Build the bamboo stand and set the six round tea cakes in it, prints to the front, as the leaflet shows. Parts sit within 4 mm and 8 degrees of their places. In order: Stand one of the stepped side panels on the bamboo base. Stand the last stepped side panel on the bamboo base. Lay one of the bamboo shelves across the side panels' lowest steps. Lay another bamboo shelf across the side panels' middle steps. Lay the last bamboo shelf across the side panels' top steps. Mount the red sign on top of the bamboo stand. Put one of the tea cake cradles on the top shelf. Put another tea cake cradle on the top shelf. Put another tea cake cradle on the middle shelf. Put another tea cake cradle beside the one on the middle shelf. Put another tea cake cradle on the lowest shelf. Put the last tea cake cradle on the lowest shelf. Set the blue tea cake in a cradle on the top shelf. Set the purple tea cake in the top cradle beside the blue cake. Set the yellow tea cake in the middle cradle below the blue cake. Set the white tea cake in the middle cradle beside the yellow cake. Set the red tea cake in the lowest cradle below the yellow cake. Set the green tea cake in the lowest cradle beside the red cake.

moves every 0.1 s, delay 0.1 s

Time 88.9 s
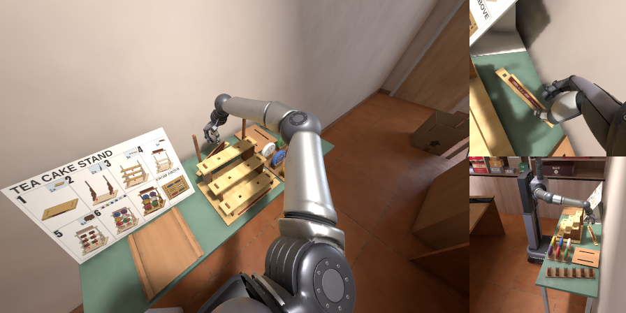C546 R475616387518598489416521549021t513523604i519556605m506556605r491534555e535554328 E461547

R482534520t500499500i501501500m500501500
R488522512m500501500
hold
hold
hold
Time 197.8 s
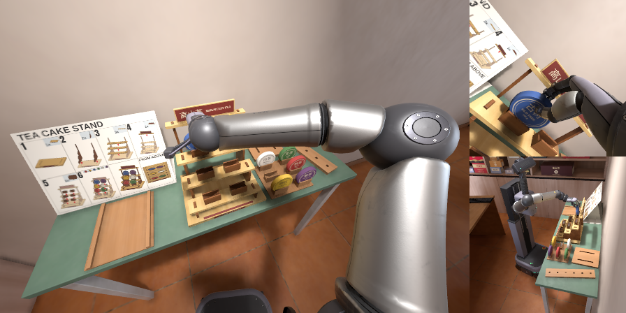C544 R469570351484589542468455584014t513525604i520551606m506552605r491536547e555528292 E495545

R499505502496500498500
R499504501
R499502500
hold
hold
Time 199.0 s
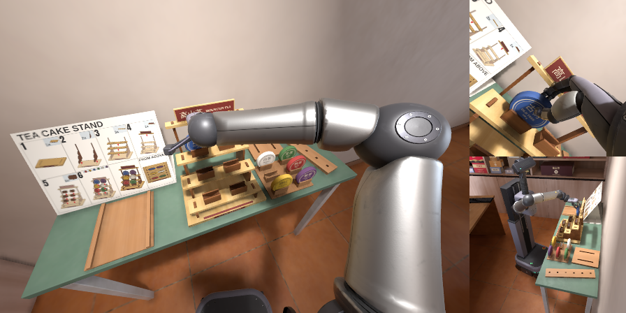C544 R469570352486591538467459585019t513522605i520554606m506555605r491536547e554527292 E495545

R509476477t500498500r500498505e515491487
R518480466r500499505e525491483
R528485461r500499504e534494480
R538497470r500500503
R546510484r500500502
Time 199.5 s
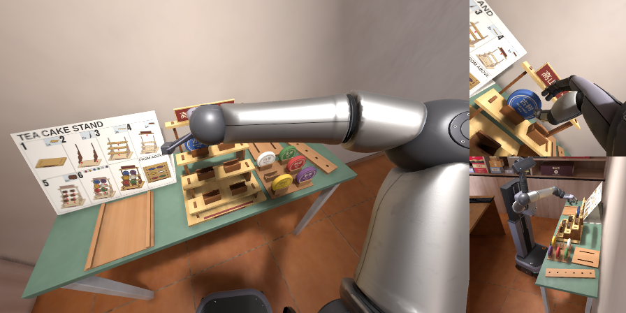C544 R474562342485591538467459585028t513519605i520560605m506559605r491534553e562524287 E495545

R550519496
R551522502
R551523503
R552523503
R552523503500501500500
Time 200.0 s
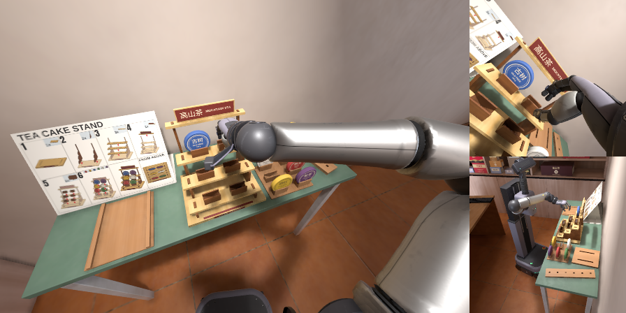C544 R495569339485591538467459585028t513519605i520560605m506559605r491534555e581531279 E495545

R552523503e541539476
R551523503e538542474
R551524503
R551523503
R551523503
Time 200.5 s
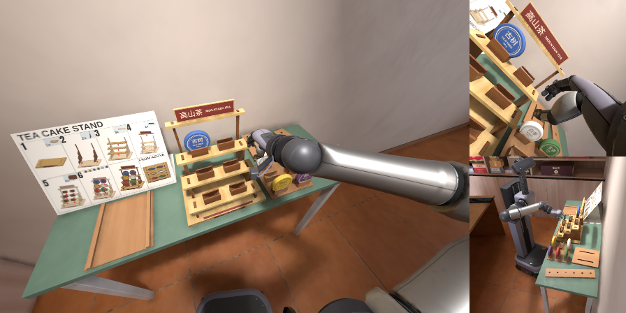C544 R517578341485591538468459585028t513519605i520560605m506559605r491534555e598547269 E495545

R551522503
R551523503
R551523503
R551523503499501499500
R551523503
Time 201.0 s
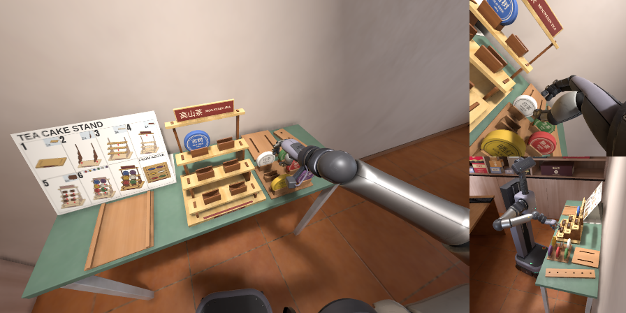C544 R539588342485591539468459585028t513519605i520560605m506559605r491534555e608566254 E495545

R552523504
R552523504
R551522503
R545520503
R538517502
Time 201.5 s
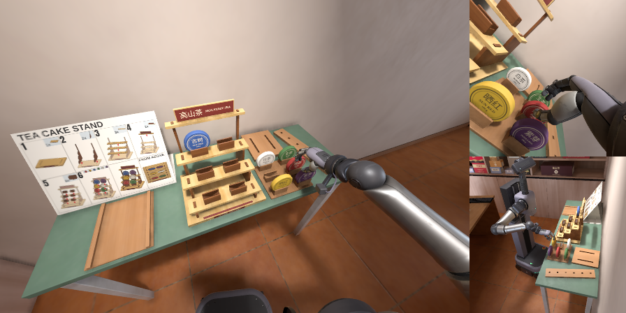C544 R564599344486591538469459586028t513519605i520560605m506559605r491534555e609582241 E495545

R524510502
hold
hold
hold
hold
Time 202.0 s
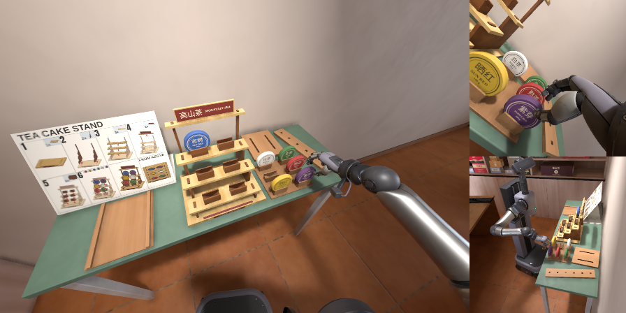C544 R572603345486591538469460586028t513519605i520560605m506559605r491534555e608584239 E495545

hold
hold
hold
hold
R498500501
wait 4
R498511505t500505500i500496500m500495500
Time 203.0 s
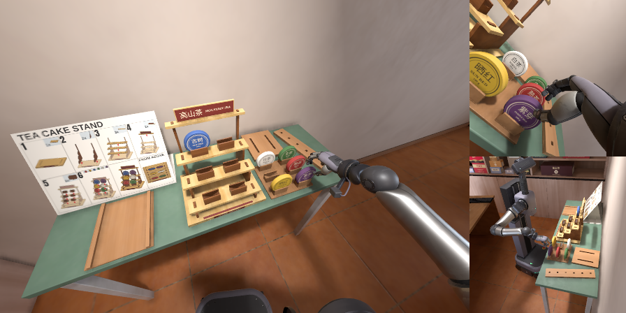C544 R571603345486591538469460586028t513519605i520560605m506559605r491534555e608584239 E495545

R496521510
R496523511t500505500i500496500m500495500
R497517508501500500500t500504500i500496500m500495500
R498508504t500504500i500496500m499500500
Rt500499500i500496500
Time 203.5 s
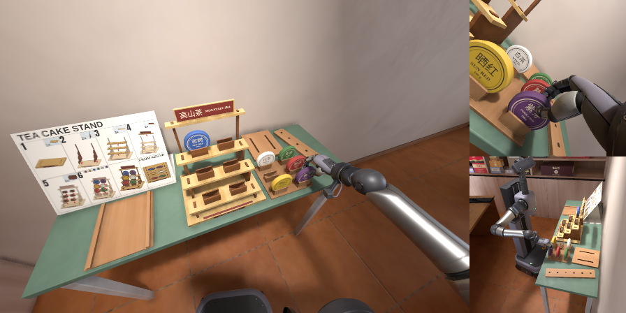C544 R571610348486591539469459586017t513525605i520554605m506554606r491534555e609582242 E495545

Rt500503499i500499500m500497499
Rt501509497i499497498m500494498r500500499
Rt501515495i499495498m500492497r500500497
Ri499494498
Rm500492497r500500498
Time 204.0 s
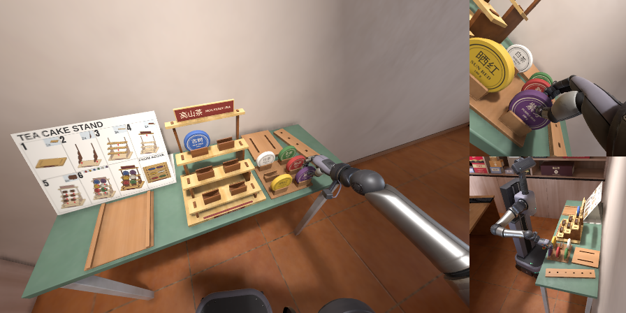C544 R571610348486591539469459586015t513526604i519554605m505553605r491534553e609582242 E495545

R499497500r500500498
R498486501r500500498
R498472501r500500498
R498459500
R495454499r500501498
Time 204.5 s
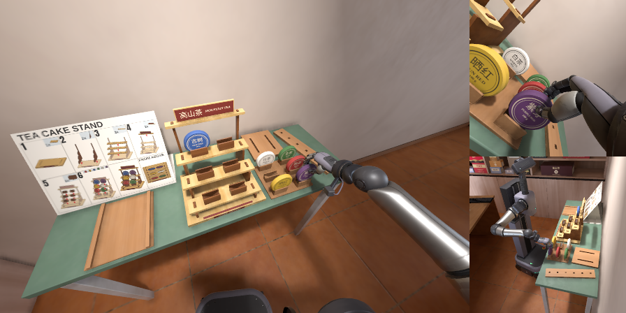C544 R570605348486591538469459586014t513526604i519553605m506553605r491534550e609581242 E495545

R480456498
R461459497
R445464496501500501500t502513496r500501498
R437466495502499501500
R434469495
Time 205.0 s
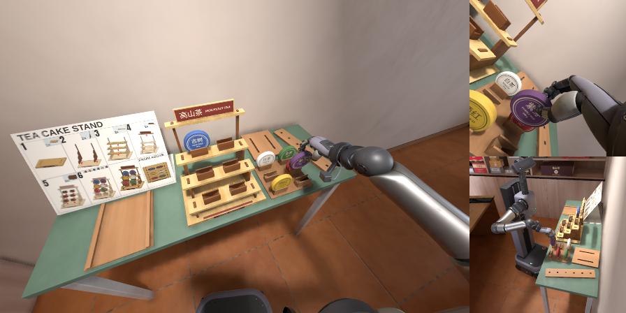C544 R555586347485591539469458585013t513526604i519553605m506552605r491535547e609572249 E495545

R434470495
R434471495501499500500
R434470495501499501500
R433470494502499501500
R434470495
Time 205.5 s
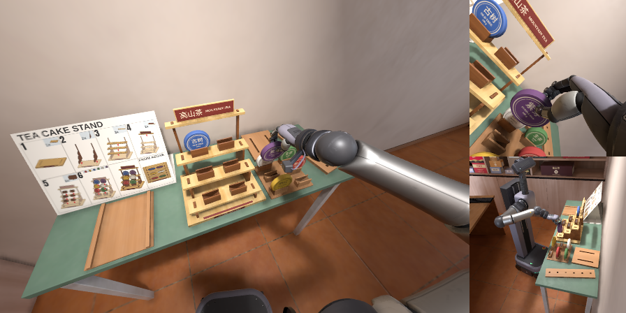C544 R528574345485590540468457584013t514526604i519553605m506552605r491535547e603552264 E495545

R433470494
R435472496501499501500
R441477502e459464529
R450484511e462474528
R463492523
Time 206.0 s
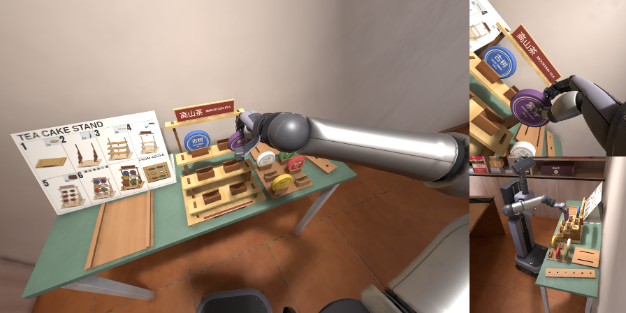C544 R502563345484590541467456583013t514526604i519553605m506552605r491535547e586534277 E495545

R474499532t500513496r500501500
R481504535
R485506533
R490504523
hold
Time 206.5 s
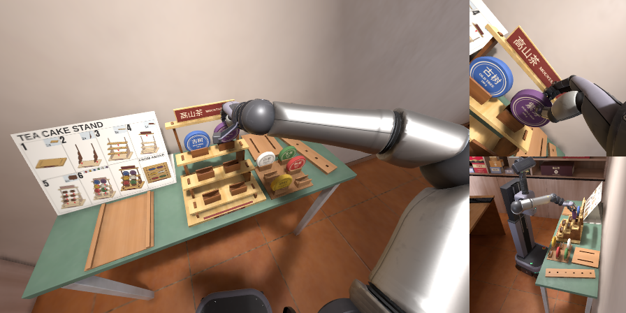C544 R493565358483590541467456583013t513526604i519553605m506552605r491536547e576532285 E495545

R498499503501500500500
hold
hold
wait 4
R500499498
hold
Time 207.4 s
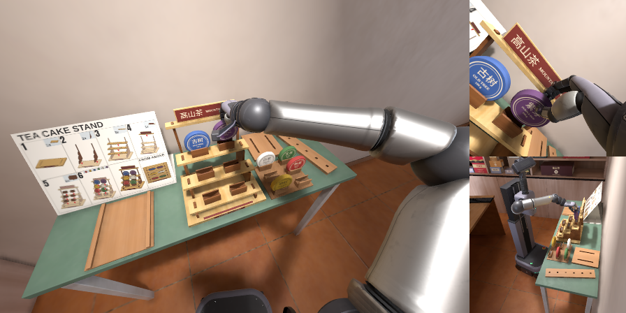C544 R493565359483589542467455583013t513526604i519553605m506552605r491536547e575532286 E495545

hold
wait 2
R499500498500498500500
R499502497501496499500
R500504497501495499500
R500506498
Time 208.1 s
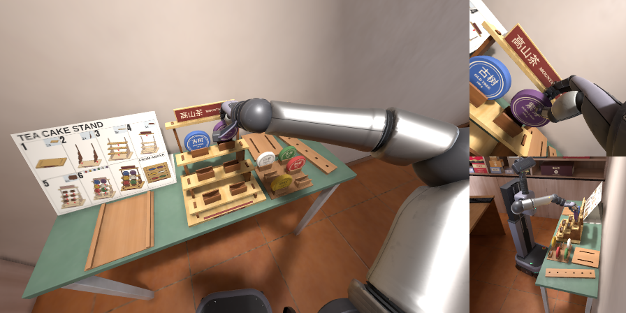C544 R493565359483589542465455582013t513526604i519553605m506552605r491536547e576533285 E495545

R499507500499498499500
R498507500
R498506500
R498506500498500500500
R499506501498500499500
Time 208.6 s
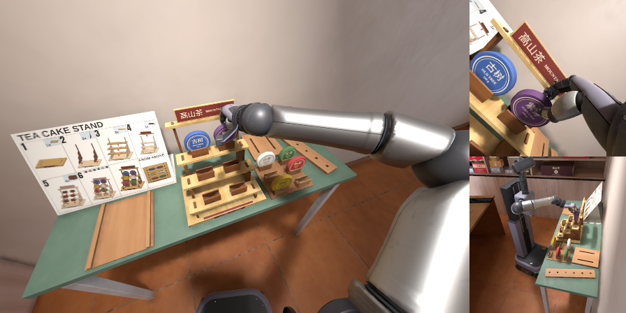C544 R493568359482590540462456581013t513526604i519553605m506552605r491536547e576534286 E495545

R498506502497500499500
R498506502496500498500
R497505502496500498500
R498505502496500498500
hold
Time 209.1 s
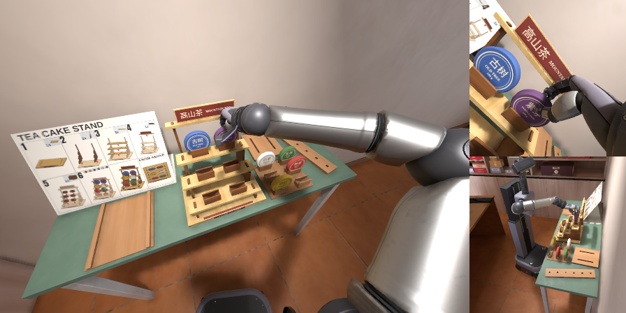C544 R493571360484592536461460583013t513526604i519553605m506552605r491536547e575533287 E495545

R499502500t499513496i500496499m499493497
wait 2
R499500500t500507498i500497499m500496498
R499499500t500501500i500499500m500499500
R499498500t500499500i500501500m500501500
R499496500t500498500i500503500m500502500
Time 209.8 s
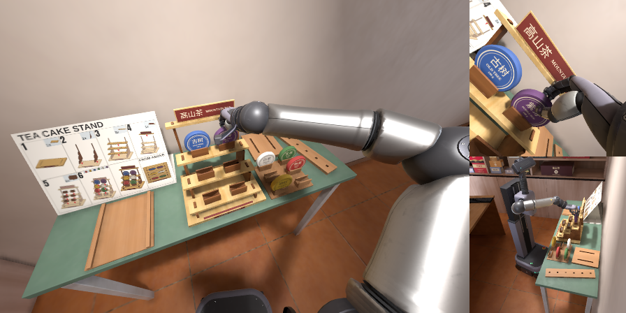C544 R493572360485593534461462584015t513526604i520554605m505553605r491536547e574533288 E495545

R499490499t500497500i500504500m500503500
R500483496t500495500i500505500m500505500r500499501
R503478489i500503500m500505500r500499504
R507477479r500499504e513497487
R514480467r500499505
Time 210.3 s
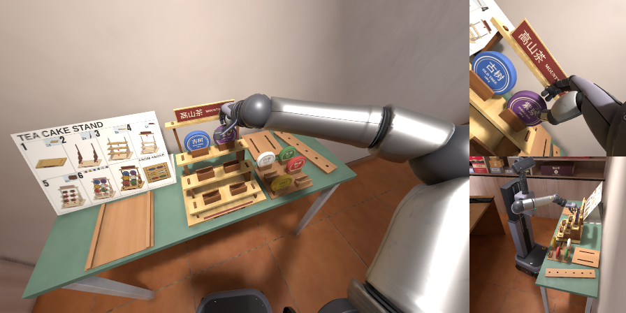C544 R494566358485593534461462584026t513520604i520559605m505559605r491535549e574532286 E495545

R521486459499500500500t500499500r500499504
R529501464497501499500r500499504
R534516475494501497500
R537529486491502496500
R538534493490502496500
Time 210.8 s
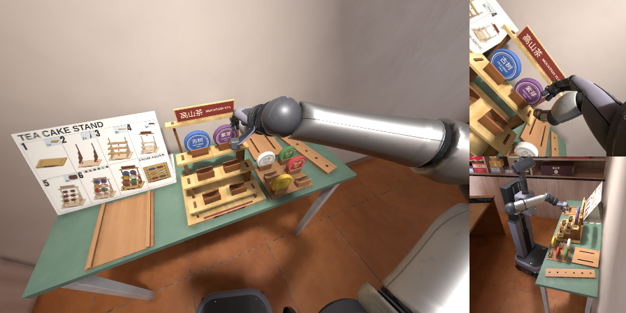C544 R505566345486594531461466586027t513519604i520559605m505560605r491534555e585533277 E495545

R538535494490502496500
R538536494491502496500
R539536494491502496500
R539536494491503496500
R539536494491503496500e519528486
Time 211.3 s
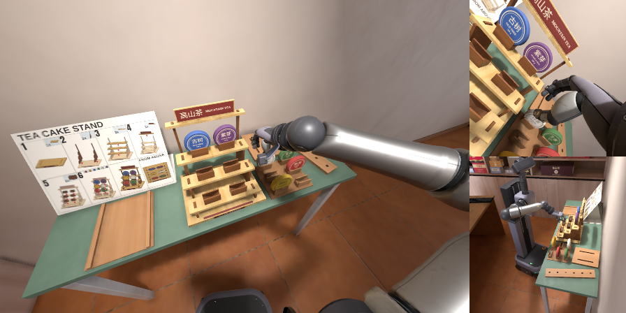C544 R522581342492598518463480591027t513519604i520559605m505560605r491534555e595542271 E495545

R538535494491502496500
R539536494491502496500
R538535495491502497500
R534532495492502497500
R528526496493502497500
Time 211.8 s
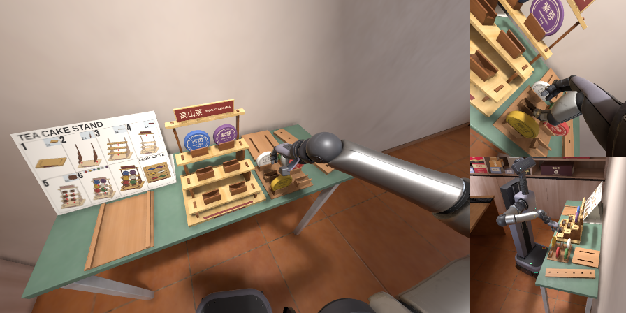C544 R540597340498600504465495594027t513519604i520559605m505560605r491534555e603555264 E495545

R518517497
hold
hold
hold
hold
hold
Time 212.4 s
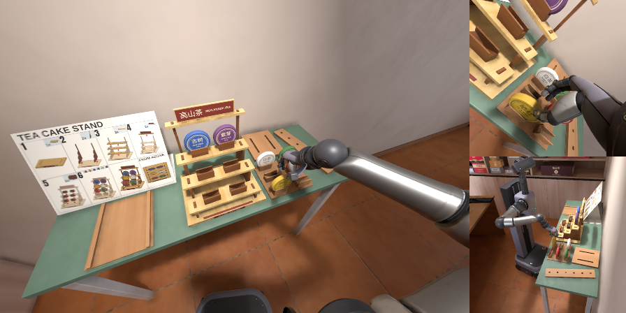C544 R545602339500600501466499594027t513519604i520559605m505560605r491534555e605558262 E495545

hold
hold
hold
R499499501
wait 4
R499512499t500504500i500496500m500495500
R499523500
R499526500t500504500i500496500m500495500
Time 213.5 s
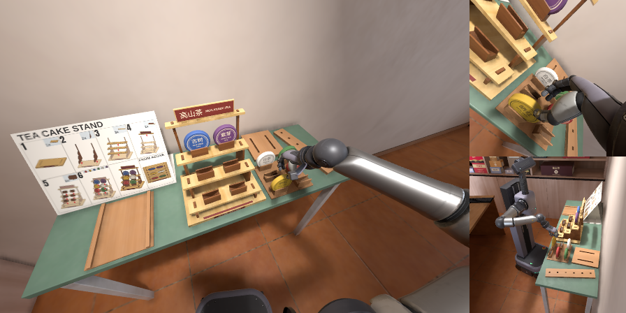C544 R545604339500600501466499594023t513521604i520557605m505557605r491534555e605559263 E495545

R499519500t500504500i500496500m500495500
Ri500496500m500495500
Rt500503500i500496500m500495500
Rt500499500i500496500m500501500
Rt500501500i500501500m500499500
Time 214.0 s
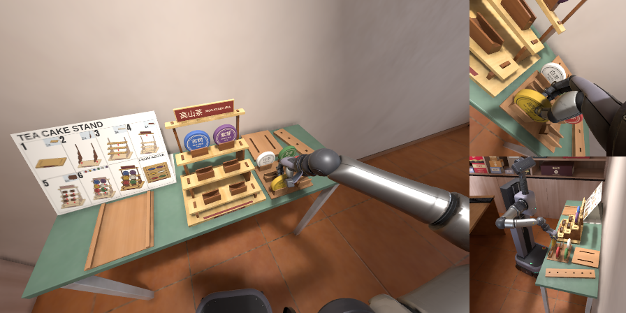C544 R545610339500600501466499594015t513524605i520552605m505551606r491534555e605559263 E495545

Rt500507498i499499499m500497498
Rt501513497i499496499m499494498r500500497
Rt501515496i499494498m499493497
R499498500i499494498
R500487500i499493498m500492497r500500498
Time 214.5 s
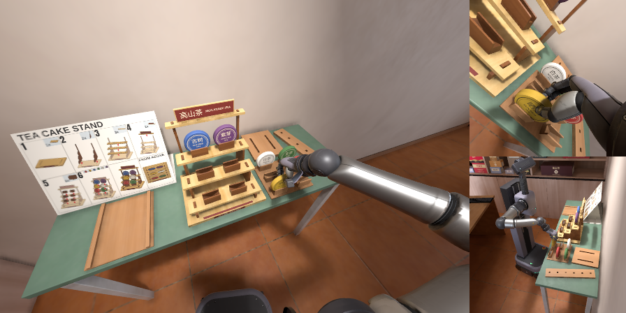C544 R545610339500600501466499594012t513526604i520551605m505551605r491534553e605559263 E495545

R499475500r500500498
R496464500r500500498
R491461499
R477463499r500501498
R462467499
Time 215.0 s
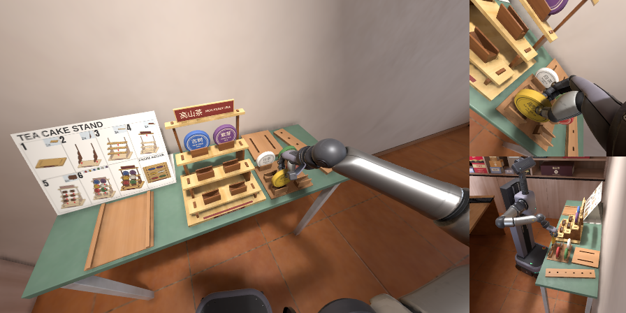C544 R543599339500600501466499594012t513526604i520551605m505551605r492534550e603555264 E495545

R448470499e476465527
R442472499500499500500r500501498e471465530
R439474499
R439475499
R438475499500499500500
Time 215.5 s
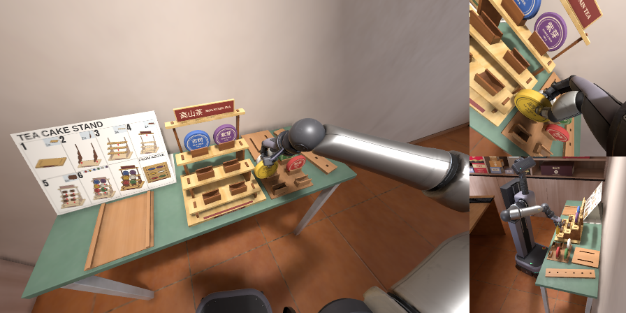C544 R522587339500600501466499594012t513526604i520551605m505551605r491536547e591539276 E495545

R438476498
R438476498e454473522
R438476498500499501500
R438477498
R439479498
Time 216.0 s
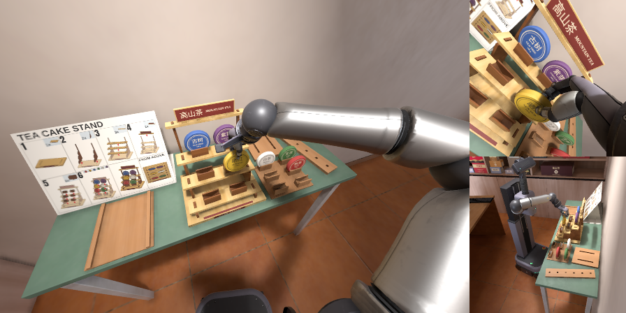C544 R496577338500600500465500594012t513526604i520551605m505551605r491536547e571527285 E495545

R442485498500499500500
R448494498e456493513
R464508499
R481519500
R493518500
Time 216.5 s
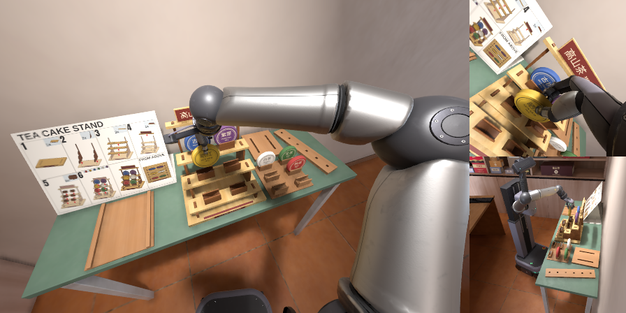C544 R476573338500600500464500593012t513526604i520551605m505551605r491536547e556524289 E495545

hold
hold
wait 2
R500499499
hold
hold
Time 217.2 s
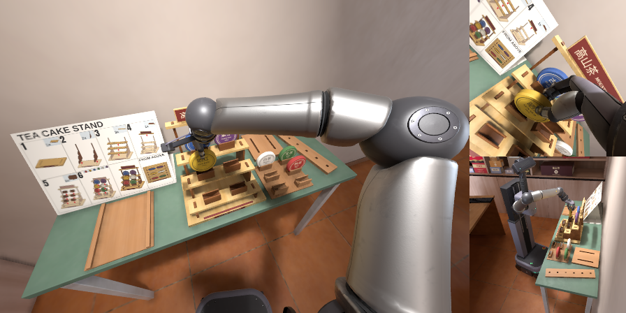C544 R474578338500600500464500593012t513526604i520551605m505551605r491536547e554524290 E495545

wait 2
R499501500501499500500
R498503500
R498506500
R499506500
R499507500
R499506499
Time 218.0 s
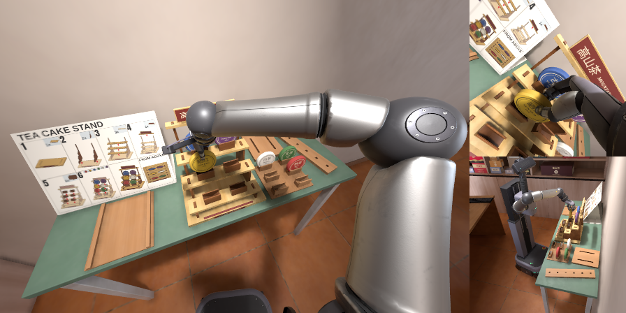C544 R474580338500600501463499593012t513526604i520551605m505551605r491536547e554525291 E495545

R499506499
R499506499
R500507499
R500507499
R500507499
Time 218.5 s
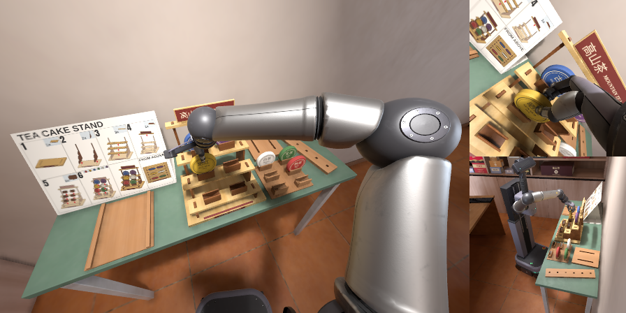C544 R474583338500600501463499593012t513526604i520551605m505551605r491536547e553525291 E495545

R499506499500500501500
R499506499
hold
R500502500
hold
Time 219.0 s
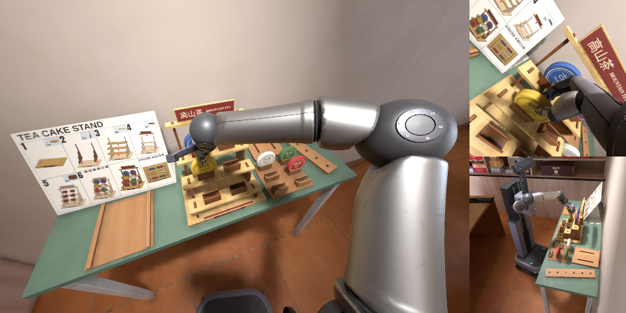C544 R474585338499600501463499593012t513526604i520551605m505551605r491536547e553526291 E495545

hold
R499501499
hold
Rt501508498i499496499m500495499
R499500500t500501500i500499500m500499500
R499499500t500499500i500501500m500501500
R499498499t500498500i500503500m500503500
R499492499t500497500i500504500m500504500
R499479499t500494500i500506500m500507500r500499501e503498497
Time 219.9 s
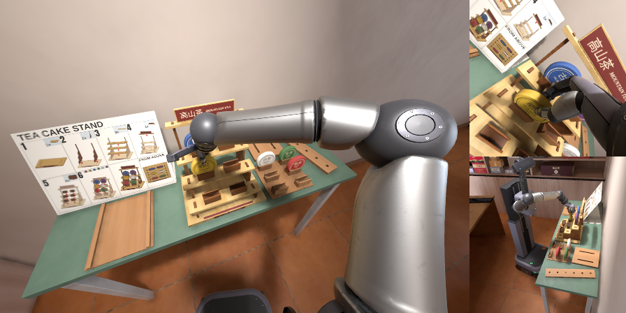C544 R474585338499600500463499593017t512523605i520553605m506553606r491536547e553526291 E495545

R506469499t500496500i500506500r500499504e509496494
R522469498i500504500r500498505e523497489
R540477497r500499505e538499485
R555489497500501500500r500500504e550506482
R563500500r500500503e554513482
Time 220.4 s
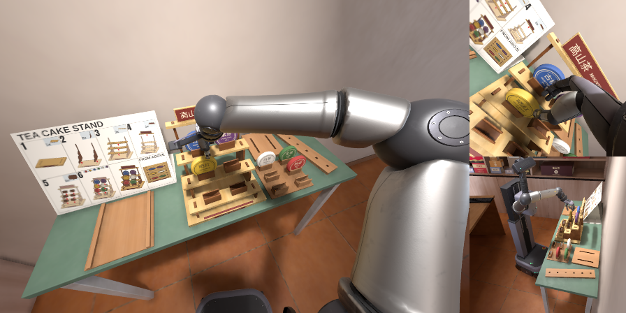C544 R480576338499600501463499593027t512519605i520559605m506559606r492534552e560525288 E495545

R564510507e552520483
R562518514499501499500r500500501e546524486
R558523522e538527490
R554527527
R549528531
